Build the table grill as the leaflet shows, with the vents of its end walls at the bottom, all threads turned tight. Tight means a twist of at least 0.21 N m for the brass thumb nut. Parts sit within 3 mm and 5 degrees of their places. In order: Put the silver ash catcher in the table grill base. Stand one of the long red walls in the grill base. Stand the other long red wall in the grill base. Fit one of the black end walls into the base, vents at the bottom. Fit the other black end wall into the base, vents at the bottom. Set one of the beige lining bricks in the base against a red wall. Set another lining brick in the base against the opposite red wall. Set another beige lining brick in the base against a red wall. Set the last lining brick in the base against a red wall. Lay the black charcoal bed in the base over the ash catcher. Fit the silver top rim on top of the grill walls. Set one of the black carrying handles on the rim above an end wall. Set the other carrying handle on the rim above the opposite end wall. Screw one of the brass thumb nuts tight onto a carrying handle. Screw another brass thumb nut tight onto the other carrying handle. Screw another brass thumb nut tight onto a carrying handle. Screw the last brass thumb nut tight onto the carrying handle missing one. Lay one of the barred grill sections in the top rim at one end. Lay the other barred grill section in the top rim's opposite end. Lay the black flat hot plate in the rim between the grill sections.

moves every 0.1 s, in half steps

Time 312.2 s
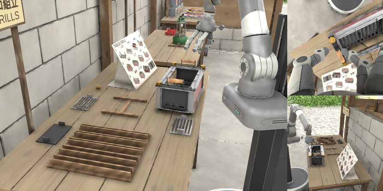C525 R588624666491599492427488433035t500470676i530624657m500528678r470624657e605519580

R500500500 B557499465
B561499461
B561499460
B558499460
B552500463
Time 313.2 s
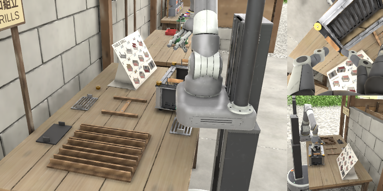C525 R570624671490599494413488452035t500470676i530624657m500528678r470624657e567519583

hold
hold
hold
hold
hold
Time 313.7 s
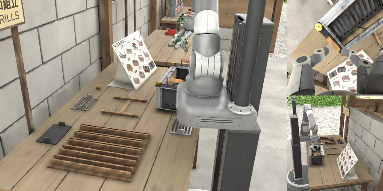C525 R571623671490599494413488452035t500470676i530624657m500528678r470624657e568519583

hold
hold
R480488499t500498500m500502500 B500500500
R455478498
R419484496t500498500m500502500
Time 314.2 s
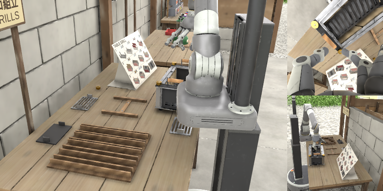C525 R565621670489599494413488452038t500468676i530624657m500530678r470624657e567518582

R390498494500504500500
R386508494498522498500
R397508495498544498500
R413508495498562500500
R425506496498574500500
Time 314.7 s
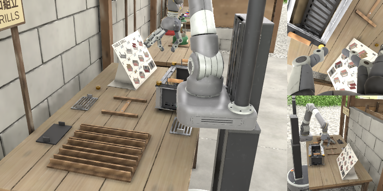C525 R537623669489599496401489488039t500468676i530624657m500530678r470624657e557518580

R433506495496578499500
R435506496496578501500
R439506498498578500500
R443506497498578500500
R445504495496578502500
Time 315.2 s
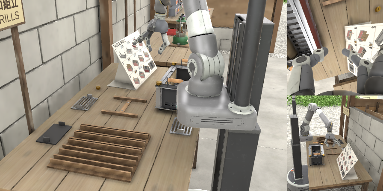C525 R519624668489599502420490560039t500467676i530624657m500530678r470624657e548518578

R447504497496578502500
R447506497498578502500
R447506497498576502500
R447504495499576504500
R449504496499578504500
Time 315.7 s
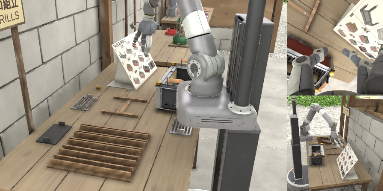C525 R505626667490599507483491598039t500467676i530624657m500530678r470624657e539519575

R449506496499578504500
R447506497501578504500
R447504497501578504500
R447504497501578504500
R445506497502578504500
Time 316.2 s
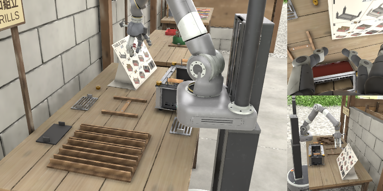C525 R490627666494599513555492583039t500467676i530624657m500530678r470624657e527521571

R443506497502578504500
R441506496502578504500
R441506496504578501500
R439506496504576501500
R435506496504576501500e436544492
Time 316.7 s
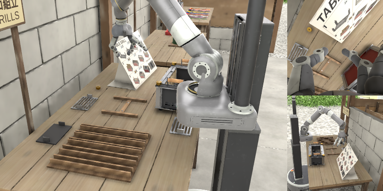C525 R474629665504598517597492523039t500467676i530624657m500530678r470624657e510530567

R429508499504578501500
R423510498504576501500
R407512496504560501500
R395512495502540500500
R387524496502520500500
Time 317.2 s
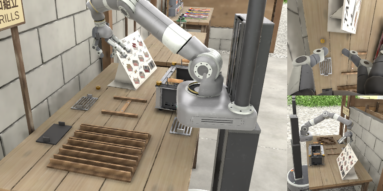C525 R449631664513598516594492467039t500467676i530624657m500530678r470624657e492549569

R389542500
R422576504
R463606509
R492620513
R506618513
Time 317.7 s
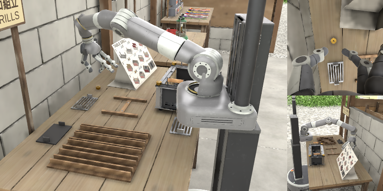C525 R434657665514598516594492466039t500467676i530624657m500530678r470624657e484570576

R509596511
R507568509
R505534505
hold
hold
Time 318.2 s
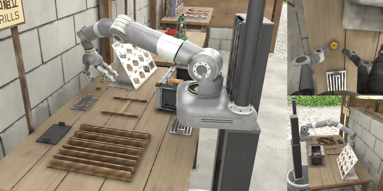C525 R436669667513598516594493467039t500467676i530624657m500530678r470624657e482577578

hold
R500516502500506500500
R501534504498514500500
R503544508498520500500
R503542508500520502500
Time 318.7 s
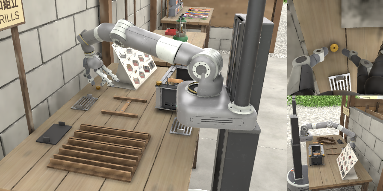C525 R436677668515598514590493456039t500467676i530624657m500530678r470624657e482582581

R503536506500514502500
R502526504500508500500
R502514504
hold
hold
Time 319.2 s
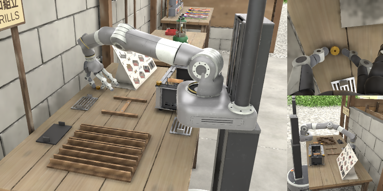C525 R436681669514598513587494452038t500469676i530624657m500530678r470624657e482587583

Rt500508500m500492500
Rt500511500m500488500
Rt500511500m500488500
Rt500503499m500495498r500500501
Rt500512495i500497502m500481491r500497503
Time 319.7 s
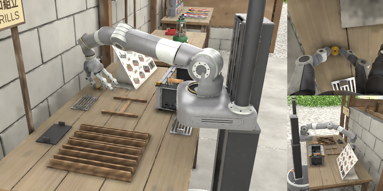C525 R436681669514598513587494452023t500475676i530624658m500522678r470625657e482587583

Rt500522490i500494505m500466482r500493506
Rt500528487i500493506m500460478r500493506
Ri500492506m500462480r500492506
Ri500492506m500461479r500492506
Rt500526489i500492506r500492506
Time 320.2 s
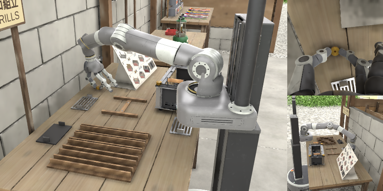C525 R436681669515598513587494452019t500477674i530613666m500520677r470613666e482587583

Ri500492505r500492505
Ri500492505r500492505
Ri500493504r500492505
R501496492i500492504r500492505
R499484478r500493504
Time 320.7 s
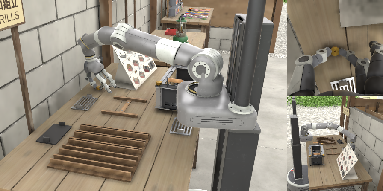C525 R436681668515598513587493452019t500477674i530601673m500520677r470601674e482586582

R495474462t500524490i500494503m500463482
R493474448t500519493i500494503m500470487r500497501
R497480442t500516494i500494502m500474489r500497501
R499486442t500519493i500497501m500469486
R501482447t500522491m500465483r500497501
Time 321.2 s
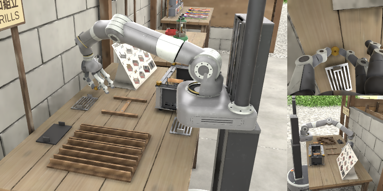C525 R435675653514598513587494452020t500477675i530593677m500520677r470596676e479575569

R505476457t500521491m500467484
R512456470t500516494i500499501m500474489r500497501
R522428483m500475489
R533412490i500499500m500474489r500499500
R543412488t500519492i500500499m500469486r500501500
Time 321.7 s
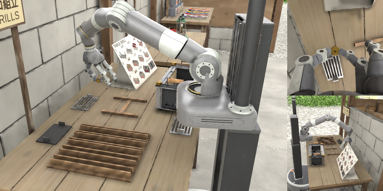C525 R441658647514598513587494452020t500477675i530592677m500520677r470593677e481560560

R551418485t500522491i500501499m500466483
R557420485t500525489m500462480
R558422484t500526488m500460479
R558422484i500501500
R551438485
